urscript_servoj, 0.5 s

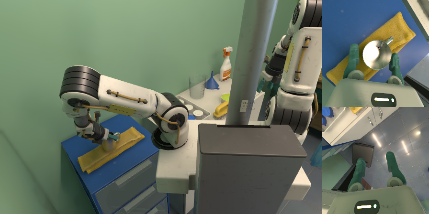R joints 17 7 2 126 13 38 -50, 407 -238 233, 19 10 -98, 44 -90 0, 48. L joints 122 50 39 123 15 22 -114, 207 489 85, 57 -8 -82, -13 -99 0, 72. Torso joints 778. Camera -457 126 748, 80 12 -59, 10 -99 -6
servoj([0.2893, 0.1255, 0.0400, 2.2018, 0.2248, 0.6645, -0.8709]) # right
rq_move(85) # right
servoj([2.1240, 0.8749, 0.6879, 2.1393, 0.2549, 0.3824, -1.9812]) # left
rq_move(1) # left
set_torso([0.778])

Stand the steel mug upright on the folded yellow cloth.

servoj([0.2895, 0.1260, 0.0399, 2.2020, 0.2253, 0.6638, -0.8718]) # right
servoj([2.1762, 0.8051, 0.7095, 2.1602, 0.2696, 0.4431, -1.9911]) # left
